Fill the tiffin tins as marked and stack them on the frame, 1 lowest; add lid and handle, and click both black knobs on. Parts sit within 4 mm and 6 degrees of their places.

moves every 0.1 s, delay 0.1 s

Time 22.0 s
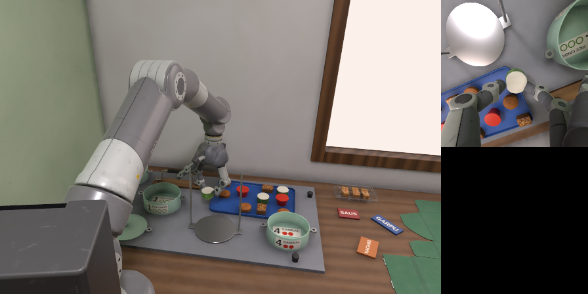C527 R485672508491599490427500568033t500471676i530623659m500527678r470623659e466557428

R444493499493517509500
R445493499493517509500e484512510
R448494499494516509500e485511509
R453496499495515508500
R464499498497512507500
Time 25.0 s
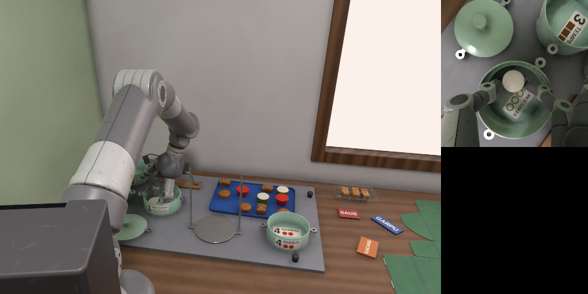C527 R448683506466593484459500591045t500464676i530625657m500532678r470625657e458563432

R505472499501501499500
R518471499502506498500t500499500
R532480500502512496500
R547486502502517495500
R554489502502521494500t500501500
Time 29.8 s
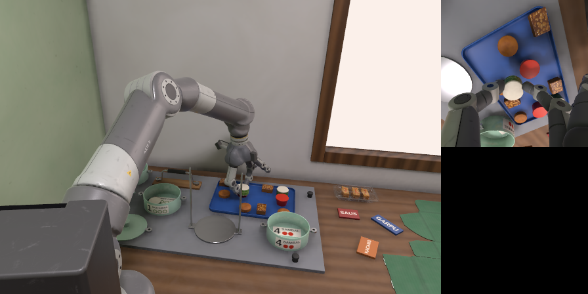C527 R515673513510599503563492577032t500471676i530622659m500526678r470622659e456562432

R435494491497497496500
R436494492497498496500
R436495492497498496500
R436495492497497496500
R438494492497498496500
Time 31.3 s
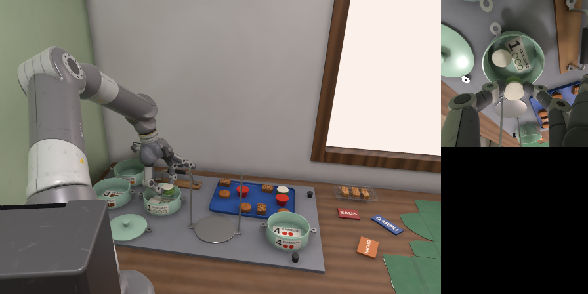C527 R455670504522597495555492583032t500471676i530622659m500525678r470622659e418553422

R501526499495494504500
R501523499496496503500
R500519498498498502500
R500516498t500502500
Rt500501500m500500499
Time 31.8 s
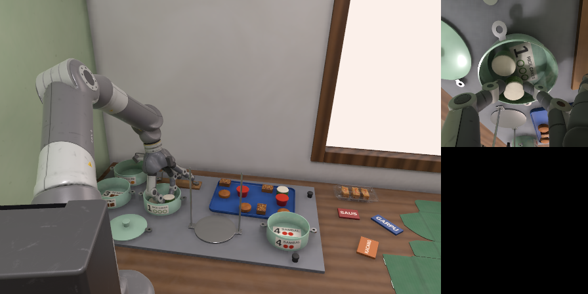C527 R455681504518598490549500587032t500471676i530622659m500526678r470622659e421561428

R500502499t500497500i500501499m500504499r500501499
R500500499500500500500t500494500i500502498m500507500r500502498
Rt500494500m500506500
Rt500495500i500503497m500504500r500503497
Rt500496500m500502500
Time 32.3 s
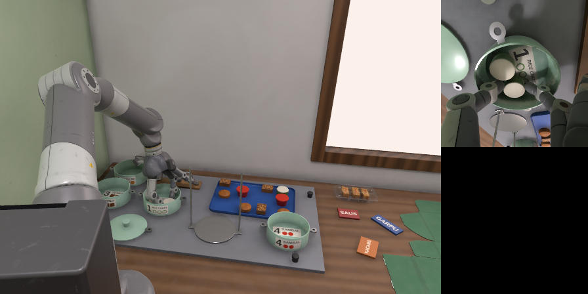C527 R455683504518598490549500587043t500466676i530622660m500532678r470622660e421561428

hold
Rt500497500i500504496r500504496
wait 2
R501485498t500495500m500504500
R506471499501501500500m500505500
R521466502503505503500t500498500m500503500
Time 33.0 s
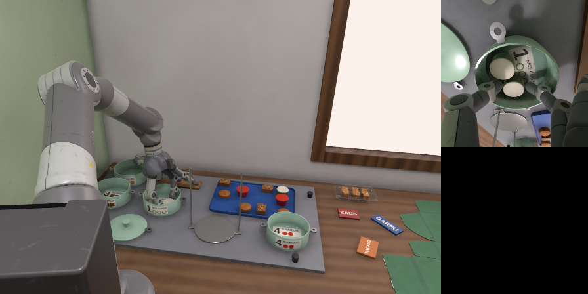C527 R455678504518598490549500587048t500462676i530622659m500534678r470622659e422557426

R538471504504510506500t500501500m500501500e527496504
R552476506506513507500m500499500
R558479507507515507500
R560482506508515507500
R561486507508515506500
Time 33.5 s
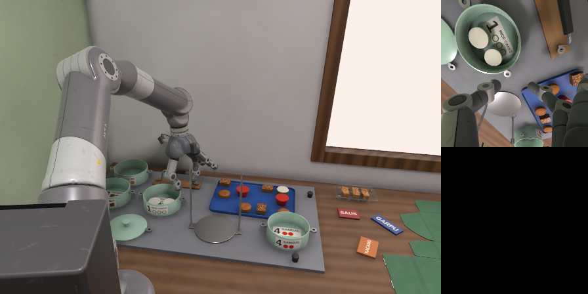C527 R479664508505600497567499574050t500462676i530622659m500535678r470622659e441552426

R562491507509515505500
R562495507509515505500
R562498506510515505500
R562502506510515504500
R561505507510515503500
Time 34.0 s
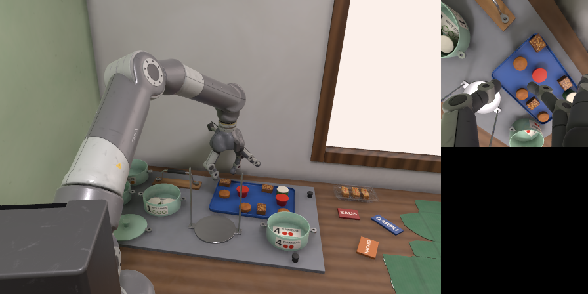C527 R517660515496599514587496549050t500462676i530622659m500535678r470622659e464557428

R560509507511516503500
R560513506511516502500
R559517506511515502500
R555520507511515501500
R550521505510514500500
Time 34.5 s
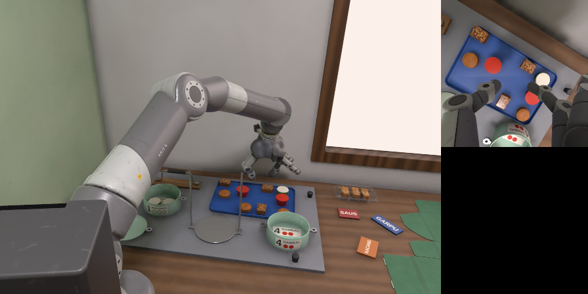C527 R546666520497595531597495524050t500462676i530622659m500535678r470622659e485570427

R537520504508511500500
R524518503506507499500
R510512501504504499500
hold
hold
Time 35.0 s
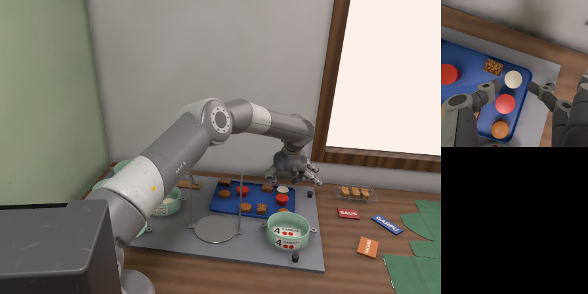C527 R562674522502591541599494508049t500462676i530622659m500535678r470622659e493578426

R499500499
hold
hold
hold
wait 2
R498500498
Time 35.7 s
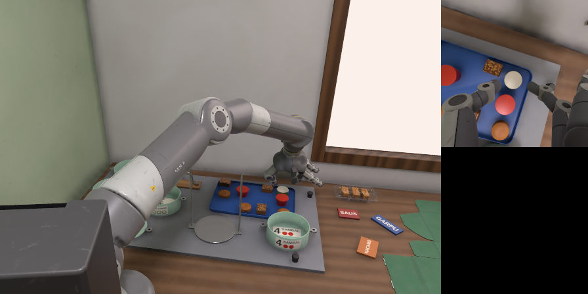C527 R562674522502591541599494508049t500462676i530622659m500535678r470622659e493578427

hold
hold
hold
R500514500
R500526501
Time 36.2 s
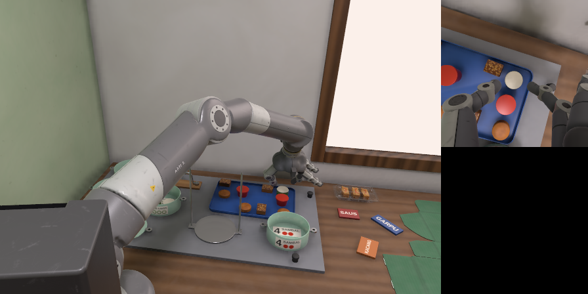C527 R561676523502591541599494508049t500462676i530622659m500535678r470622659e493579427

R500527501e503532507
R500518500
R498509498
hold
R500500498500500500500
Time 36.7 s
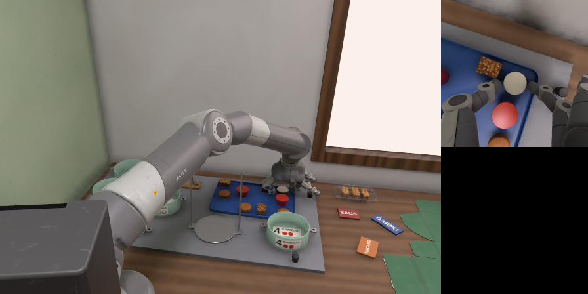C527 R561685523502591541599494508049t500462676i530622659m500535678r470622659e494586428

Rt500504500i500503497m500496500r500503497
Rt500512500m500488500
Rm500488500
Rt500501500i500503497m500498500r500503497
Rt500501500i500502498m500497499r500502498
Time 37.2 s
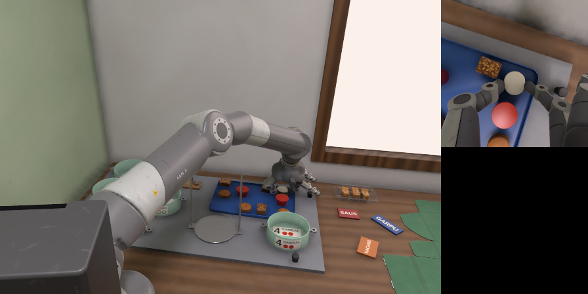C527 R561685523502591541599494509036t500469676i530621660m500529679r470621660e494586428

Rt500502500m500497499
Ri500502498r500502498
Ri500502498r500502498
hold
hold
R499488498
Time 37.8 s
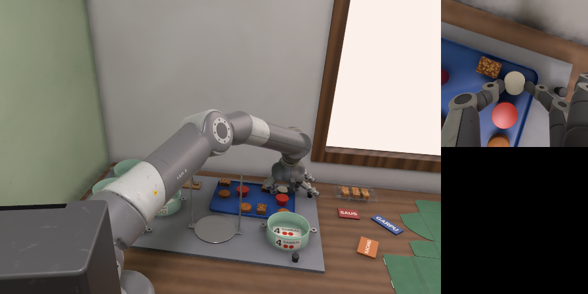C527 R561685524502591541599494509034t500470676i530618662m500528678r470618662e494586428

R496477498
R480475497499501499500t500502499
R462480495498502499500
R447486496497503499500
R440492495496504500500
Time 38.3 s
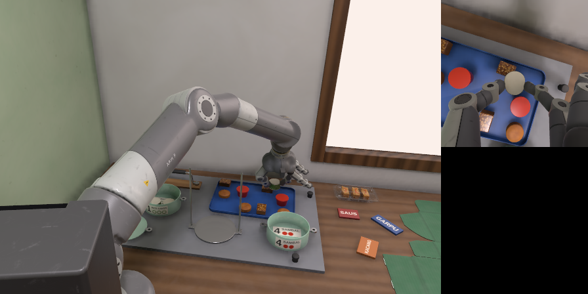C527 R543674522505592539600493505034t500470676i530618663m500528678r470618663e480569429

R437496495496503500500
R437496494496503499500
R437496494496504499500
R437496495496504500500e447494505
R437496495496503500500
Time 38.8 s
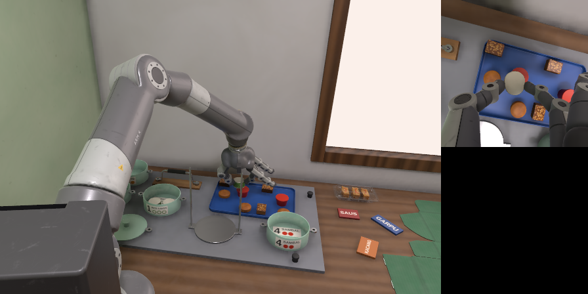C527 R509671518508594532600492498034t500470676i530618663m500528678r470618663e453555428

R437496495496503500500
R437496495496503500500
R438496495495503499500
R437496495495503499500
R437496495496504500500
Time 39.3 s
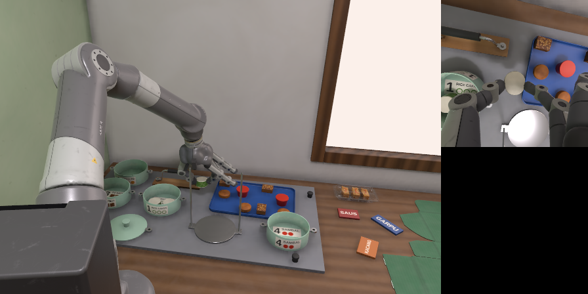C527 R478669515511596526599491493034t500470676i530618663m500528678r470618663e427550423

R440496495497504500500
R446497495497503500500
R457500496497502500500
R471503497498501500500
R485503498
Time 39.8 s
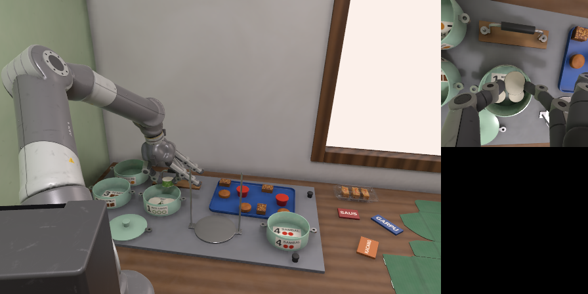C527 R451669512513597520599490488034t500470676i530618663m500528678r470618663e410551417

hold
hold
hold
hold
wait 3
R501500499
